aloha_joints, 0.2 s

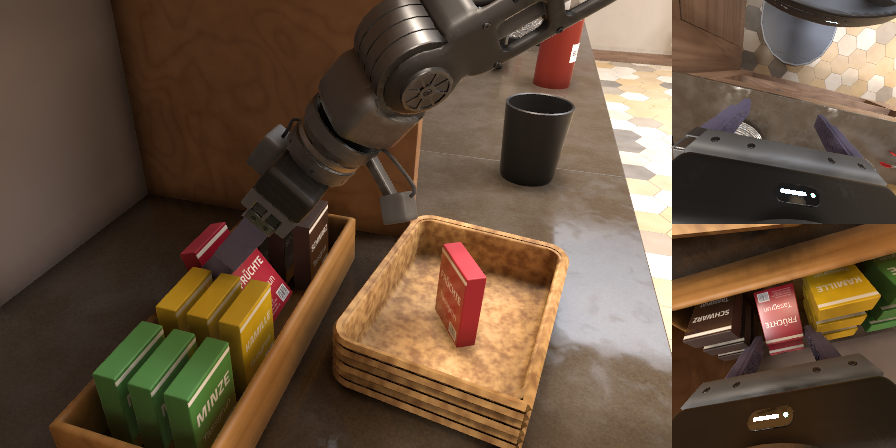R joints 99 18 26 85 -45 26 44, 154 -870 87, -1 -62 -79, 100 -1 0, 69. L joints -66 20 -28 95 -7 80 40, 390 -30 228, 0 0 -100, 0 100 0, 110. Torso joints 565. Camera 563 -631 398, -81 -27 -52, -31 95 0
[-1.147, 0.343, -0.483, 1.666, -0.117, 1.392, 0.704, 1.00, 1.723, 0.319, 0.458, 1.485, -0.792, 0.461, 0.770, 0.63, 0.565]

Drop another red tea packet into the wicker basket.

[-1.146, 0.342, -0.483, 1.667, -0.117, 1.392, 0.703, 1.00, 1.715, 0.330, 0.449, 1.480, -0.803, 0.453, 0.780, 0.63, 0.565]
